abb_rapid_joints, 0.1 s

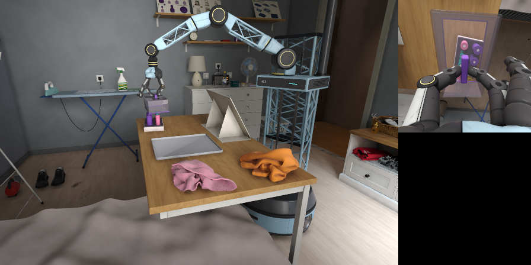R joints 41 55 3 65 -3 60 -17, 725 -538 1010, 0 1 -100, 94 -35 0, 10, tips 0 -18 175, 30 95 176, 0 15 177, -30 104 173. Torso joints 592. Base. Camera 1487 837 1223, -61 -73 -30, -77 64 0
MoveAbsJ [40.7,55.3,3.3,64.8,-2.8,60.1,-17.2], vmax, fine, tool0;
g_MoveTo 10.3;
Set_thumb [0.0,-18.2,175.2];
Set_index [30.3,95.3,175.9];
Set_middle [0.0,15.4,177.0];
Set_ring [-30.3,103.5,173.1];
Set_torso [592.0];
Set_base [0.0,0.0,0.0];

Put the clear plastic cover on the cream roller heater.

MoveAbsJ [41.9,58.8,1.7,58.9,-1.7,62.1,-13.9], vmax, fine, tool0;
g_MoveTo 0.0;
Set_thumb [0.0,-6.3,170.8];
Set_index [30.3,96.2,175.7];
Set_middle [0.0,-2.6,169.3];
Set_ring [-30.3,108.9,169.9];
